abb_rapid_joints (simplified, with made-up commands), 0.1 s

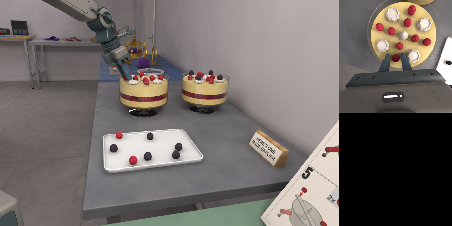R joints -9 26 -13 89 -6 42 28, 678 -44 151, 39 -18 -90, -43 -90 0, 29. Torso joints 467. Base. Camera -53 -604 360, 83 42 -37, 46 -89 4
MoveAbsJ [-9.2,26.0,-13.1,89.1,-6.3,42.4,27.9], v10, fine, tool0;
g_MoveTo 29.0;
Set_torso [467.2];
Set_base [0.0,0.0,0.0];

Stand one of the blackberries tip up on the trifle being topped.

MoveAbsJ [-8.0,23.2,-13.2,88.4,-6.0,45.6,26.1], v200, fine, tool0;
